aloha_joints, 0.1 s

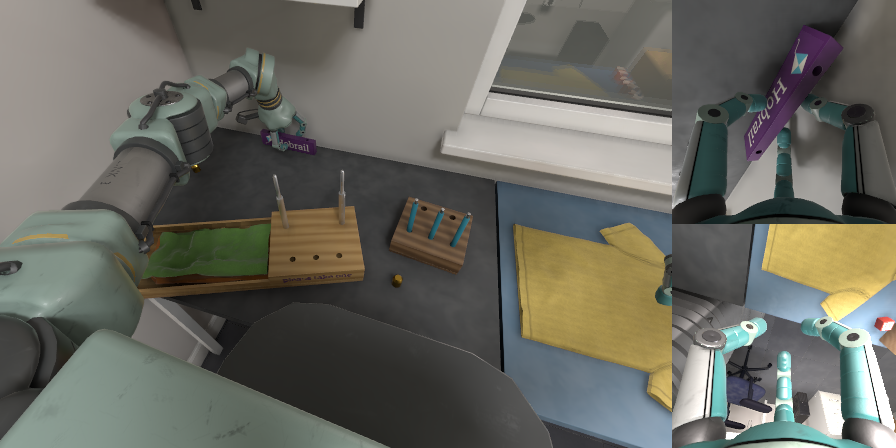R joints 126 66 -105 129 -107 117 -57, 347 -308 250, 0 0 -100, -17 -99 0, 44, tips 0 -30 147, 26 15 147, -26 15 147. L joints 81 30 -88 31 -112 70 43, 735 396 37, 37 0 -93, 46 87 19, 44, tips 0 30 147, 26 -15 146, -26 -15 146. Torso joints 291. Base. Head 19 52. Camera 97 25 559, 58 21 -79, 33 -94 0
[1.407, 0.522, -1.544, 0.548, -1.949, 1.218, 0.751, 0.31, 0.000, 0.030, 0.147, 0.026, -0.015, 0.146, -0.026, -0.015, 0.146, 2.194, 1.148, -1.832, 2.244, -1.866, 2.040, -1.001, 0.31, 0.000, -0.030, 0.147, 0.026, 0.015, 0.147, -0.026, 0.015, 0.147, 0.291, 0.000, 0.000, 0.000, 0.339, 0.905]

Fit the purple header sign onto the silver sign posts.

[1.398, 0.516, -1.540, 0.532, -1.945, 1.208, 0.745, 0.31, 0.000, 0.029, 0.147, 0.026, -0.014, 0.147, -0.025, -0.015, 0.147, 2.195, 1.148, -1.832, 2.244, -1.866, 2.040, -1.001, 0.31, 0.000, -0.030, 0.147, 0.026, 0.015, 0.147, -0.026, 0.015, 0.147, 0.291, 0.000, 0.000, 0.000, 0.338, 0.905]
